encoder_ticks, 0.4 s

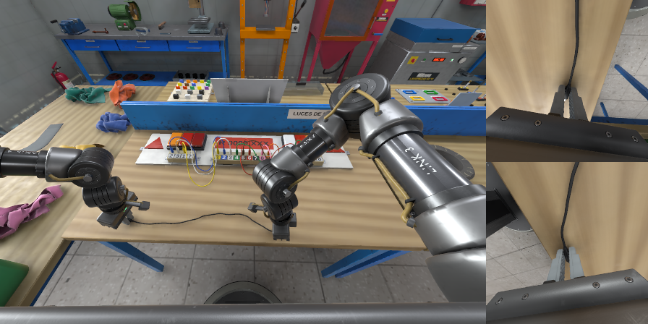R joints 94 2 -126 124 -66 -9 -55, 343 -137 14, -3 -20 -98, 99 -13 0, 10. L joints 95 52 -128 123 -69 -22 -125, 389 411 14, 5 20 -98, -97 23 0, 10. Torso joints 747. Base. Head 0 49. Camera 127 -1 620, 66 -1 -75, -1 -100 0
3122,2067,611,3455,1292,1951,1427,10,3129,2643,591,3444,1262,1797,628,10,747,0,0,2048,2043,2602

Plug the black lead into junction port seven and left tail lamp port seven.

3172,2087,642,3506,1288,1960,1469,0,3199,2671,589,3487,1262,1834,660,0,745,0,0,2048,2043,2602
